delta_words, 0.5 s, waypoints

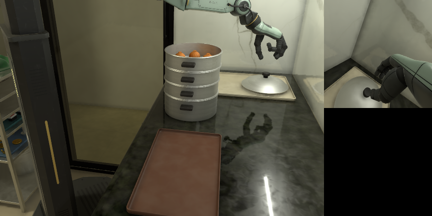R 467 368 1280, 15 98 10, 98 -14 -11, 44, tips 20 24 149, 30 87 150, 8 88 150, -13 49 80. Base. Camera 1336, 0 44 90, 100 0 0

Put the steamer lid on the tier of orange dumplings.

R down 55 open 1t500500500i500500500r500500500 B500500500
